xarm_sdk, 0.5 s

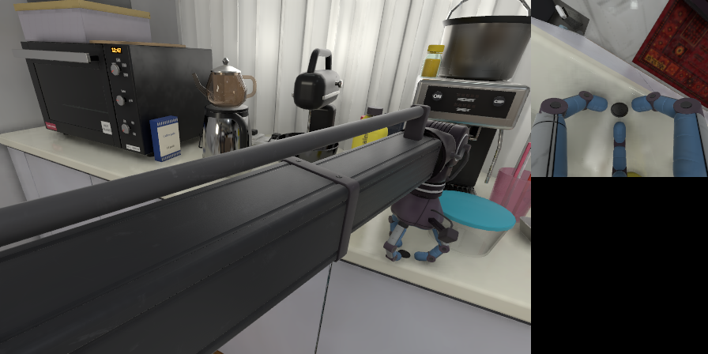R 848 -311 780, 0 0 -100, 0 100 0, 37, tips 0 -27 133, 23 13 132, -23 13 133. Camera 303 -246 1154, 82 40 -41, 45 -89 4
arm.set_servo_cartesian([848.1, -311.5, 779.6, -180.0, 0.1, 180.0])
arm.set_gripper_position(223)
arm.move_thumb(0.0, -26.6, 132.8)
arm.move_index(23.0, 13.5, 132.5)
arm.move_middle(-22.9, 13.5, 132.6)

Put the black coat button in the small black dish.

arm.set_servo_cartesian([848.4, -311.3, 778.9, -180.0, 0.2, 180.0])
arm.set_gripper_position(119)
arm.move_thumb(0.0, -19.0, 131.2)
arm.move_index(14.3, 8.0, 130.6)
arm.move_middle(-14.2, 8.1, 130.7)
